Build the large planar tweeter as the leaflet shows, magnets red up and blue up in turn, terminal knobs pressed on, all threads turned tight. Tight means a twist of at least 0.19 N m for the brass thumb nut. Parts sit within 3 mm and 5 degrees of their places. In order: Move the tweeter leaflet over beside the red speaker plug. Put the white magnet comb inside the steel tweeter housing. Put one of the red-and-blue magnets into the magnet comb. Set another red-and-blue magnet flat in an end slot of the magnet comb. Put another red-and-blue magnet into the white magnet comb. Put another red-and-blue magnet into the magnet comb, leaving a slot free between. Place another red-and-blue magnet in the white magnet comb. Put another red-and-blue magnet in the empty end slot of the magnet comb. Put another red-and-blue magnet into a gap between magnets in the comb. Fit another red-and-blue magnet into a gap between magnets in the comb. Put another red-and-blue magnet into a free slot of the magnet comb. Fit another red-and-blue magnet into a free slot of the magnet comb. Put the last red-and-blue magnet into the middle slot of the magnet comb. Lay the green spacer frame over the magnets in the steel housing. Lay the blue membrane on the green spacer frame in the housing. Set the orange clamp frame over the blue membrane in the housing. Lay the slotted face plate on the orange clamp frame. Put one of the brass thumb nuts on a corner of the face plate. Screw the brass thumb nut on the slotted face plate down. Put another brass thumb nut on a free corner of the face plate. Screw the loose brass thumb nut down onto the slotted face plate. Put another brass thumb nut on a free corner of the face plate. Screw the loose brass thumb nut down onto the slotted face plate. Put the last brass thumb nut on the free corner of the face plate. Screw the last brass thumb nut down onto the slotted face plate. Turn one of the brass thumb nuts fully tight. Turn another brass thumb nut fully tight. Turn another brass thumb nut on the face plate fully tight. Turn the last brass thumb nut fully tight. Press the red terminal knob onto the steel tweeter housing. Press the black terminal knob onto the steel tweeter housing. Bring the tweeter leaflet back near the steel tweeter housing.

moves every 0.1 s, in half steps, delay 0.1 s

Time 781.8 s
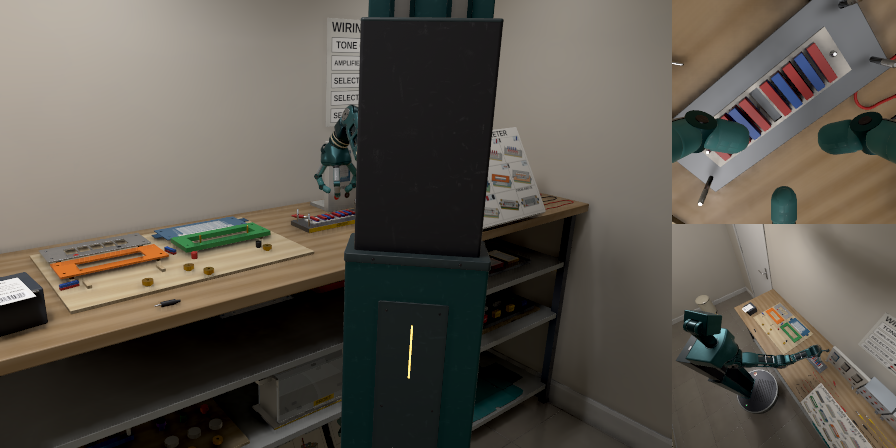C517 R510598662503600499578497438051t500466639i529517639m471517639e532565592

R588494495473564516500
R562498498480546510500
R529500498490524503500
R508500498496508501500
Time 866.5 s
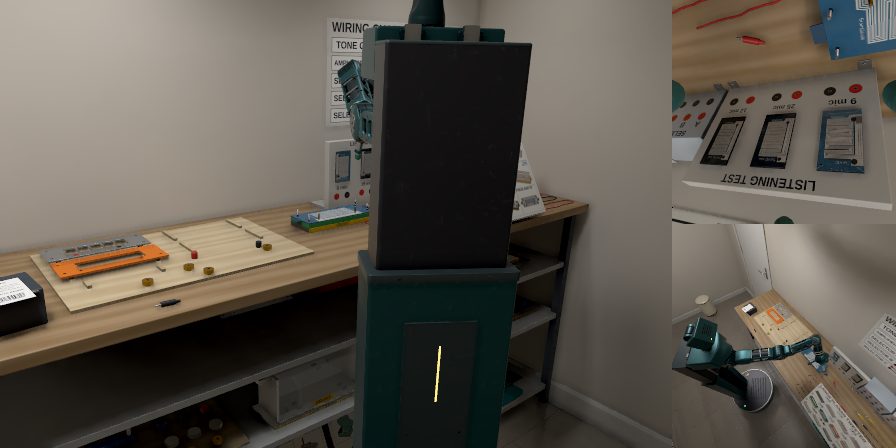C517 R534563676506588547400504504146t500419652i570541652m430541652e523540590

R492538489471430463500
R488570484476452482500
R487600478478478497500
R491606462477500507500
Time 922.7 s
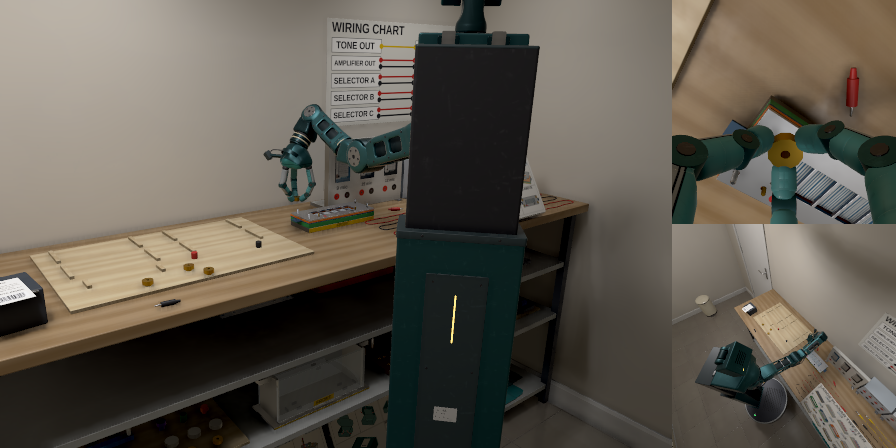C517 R474602658500600500574500568019t500483651i515509651m484509651e524563619

Ri488495494m512494494
Ri488495494m512494494
Ri488495494m512495494
Ri488495494m512495494
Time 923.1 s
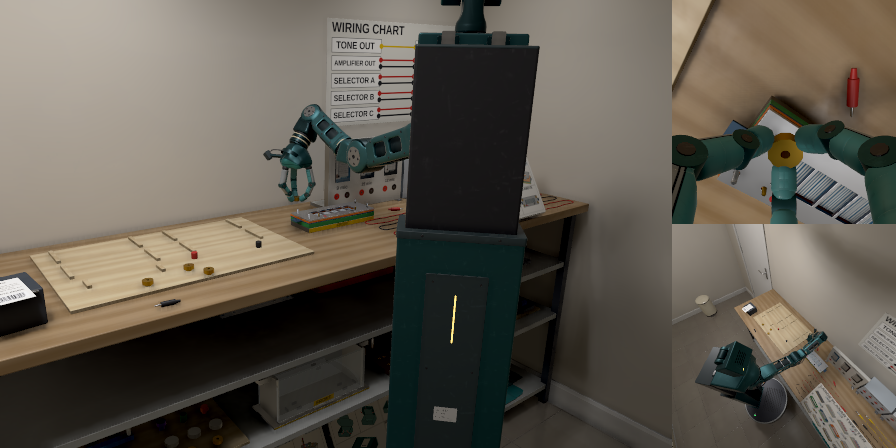C517 R474602658500600500574500568019t500483651i515509651m484509651e524563618

R500500500i488495494m512495494
R500502500i488495494m512495494e502492498
Ri488495494m512495494e502486496
Ri488495494m512495494e504482496
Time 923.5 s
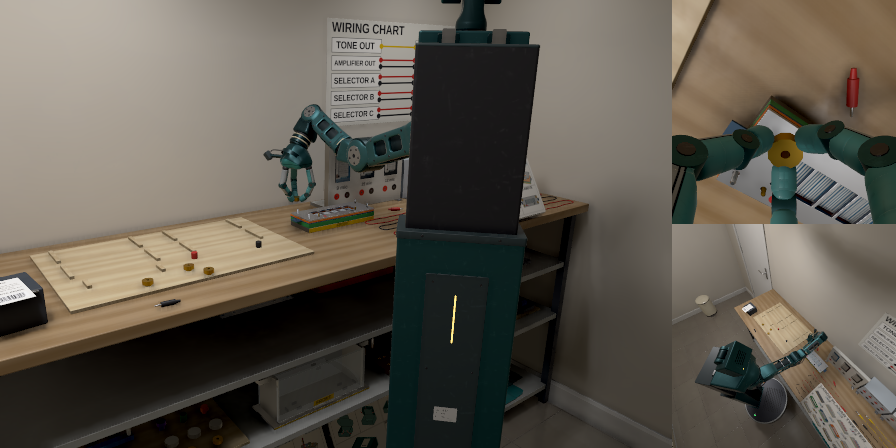C517 R474603658500600500574500568019t500483652i515509651m484509651e524561618

Ri488495494m512495494e504480496
Ri488495494m512495494e504476496
Ri488495494m512495494e504474496
Ri488496494m512495494e504474496
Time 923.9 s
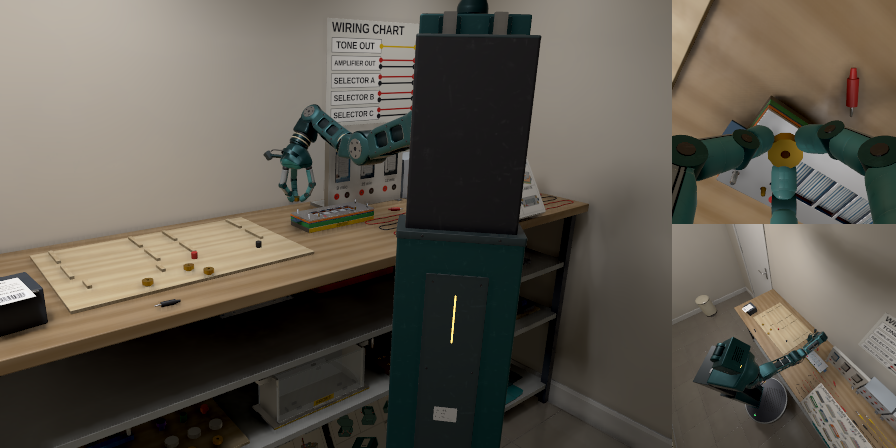C517 R474603658500600500574500568019t500483652i515509651m484509651e525556617

R500498500i488496494m512495494e502476496
Ri488496494m512495494e502482498
Ri488496494m512495494e502486498
Ri488496495m512495494
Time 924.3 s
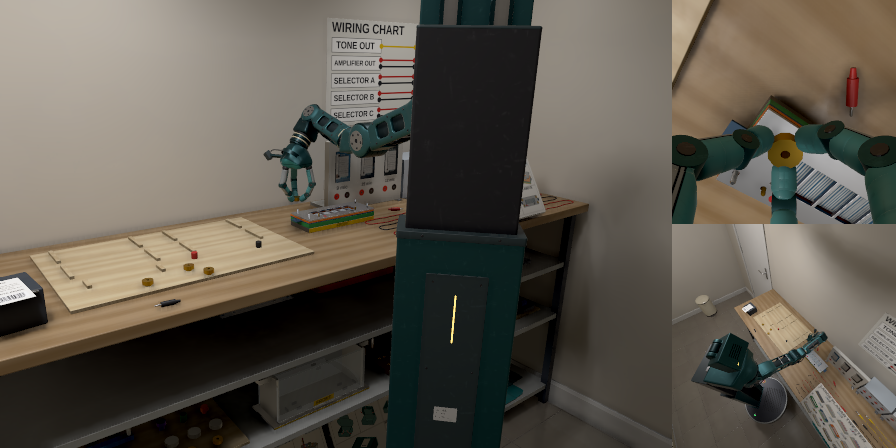C517 R474603658500600500574500568019t500483652i515509651m484509651e525552617

Ri488496495m512495494
Ri488496495m512495494
Ri488496494m512495494
Ri488496494m512495494
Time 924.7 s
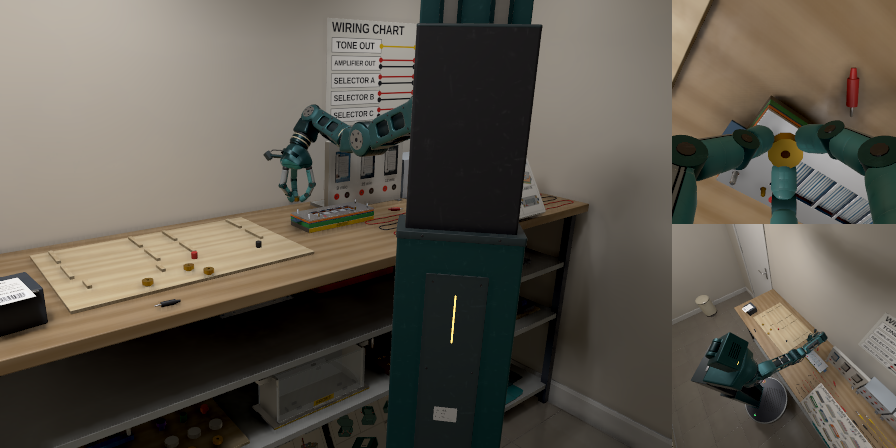C517 R474603658500600500574500568019t500483652i516509651m484509651e525552617

Ri488496494m512495494
Ri488496494m512495494 B500500504
Ri488496494m512495494 B500500516
Ri488496494m512495494 B500500533
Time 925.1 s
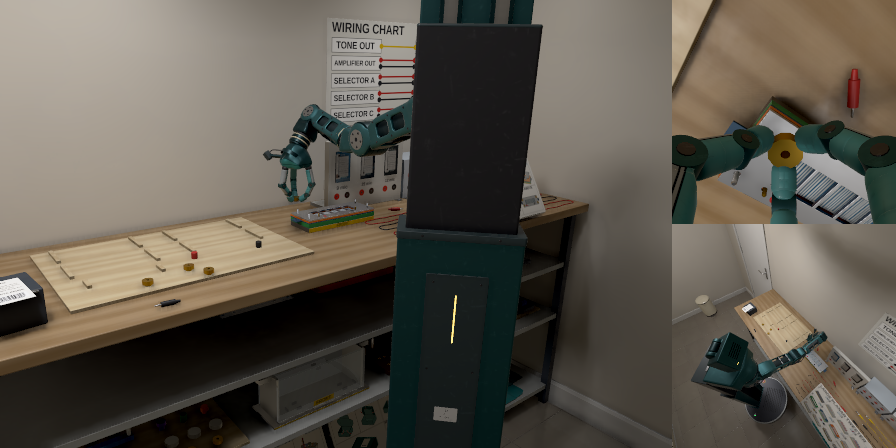C517 R472603657500600500572500569019t500483652i515509651m484509651e524552616

R498498496i488496494m512495494 B500500549
R496498496i488496495m512495494 B500500560
R496500496i488496495m512495494 B500500566
Ri488496495m512495494 B500500567
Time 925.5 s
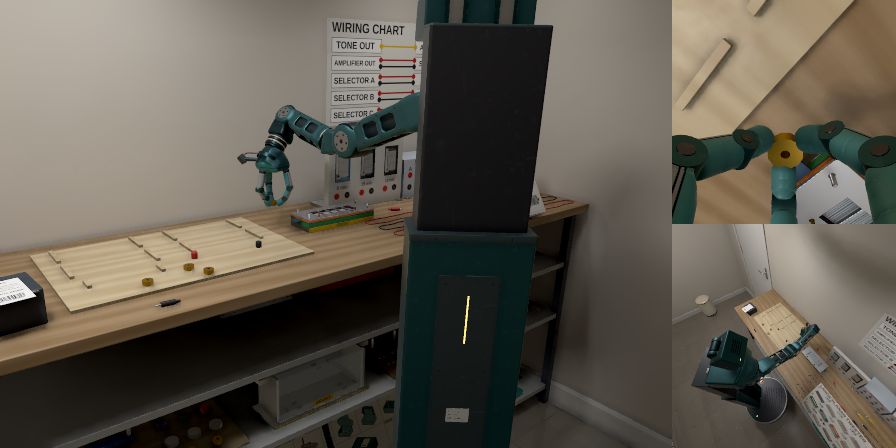C517 R452602638500600500560500580019t500483652i516509651m484509651e510552607

Ri488496494m512495494 B500500564
Ri488496494m512495494 B500500555
Ri488496494m512495494 B500500543
R502500502i488496494m512495494 B500500527
